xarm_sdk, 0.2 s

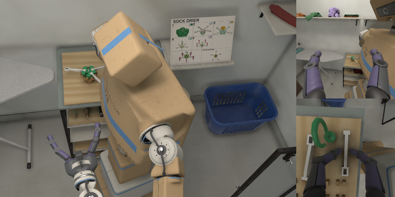R -299 -341 28, -32 8 -94, 24 97 0, 22, tips 0 -19 146, 0 19 146. L 274 128 672, -12 -99 -7, -99 12 6, 126, tips 0 75 146, 0 -74 147. Base. Camera 343 622 1567, -31 -48 -82, -90 42 9
right.set_servo_cartesian([-298.9, -341.1, 28.3, -179.7, -19.2, 165.9])
right.set_gripper_position(147)
right.move_thumb(0.0, -19.2, 145.9)
right.move_index(0.0, 19.2, 146.3)
left.set_servo_cartesian([274.4, 127.7, 671.6, 139.9, -84.8, -56.7])
left.set_gripper_position(850)
left.move_thumb(0.0, 74.6, 146.0)
left.move_index(0.0, -74.1, 146.5)
base.move(0.0, 0.0, 0.0)

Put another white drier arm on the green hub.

right.set_servo_cartesian([-298.6, -341.3, 27.7, -179.8, -19.2, 166.0])
right.set_gripper_position(87)
right.move_thumb(0.0, -14.1, 146.0)
right.move_index(0.0, 15.2, 146.3)
left.set_servo_cartesian([274.5, 127.6, 671.6, 140.4, -84.8, -57.1])
